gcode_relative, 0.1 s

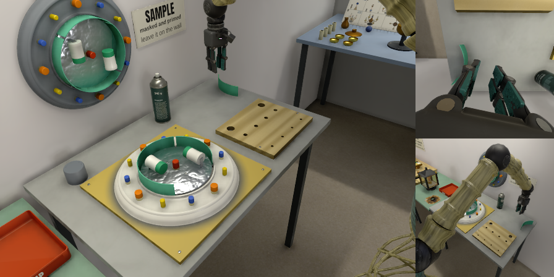R 673 -750 139, -1 1 -100, 77 63 0, 30. Base. Camera 577 494 691, 9 -80 -59, -100 -9 -3

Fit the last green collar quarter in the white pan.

G91 G1 X-4.8 Y-17.4 Z-16.0 A0.0 B-0.5 C-0.6 S30.0
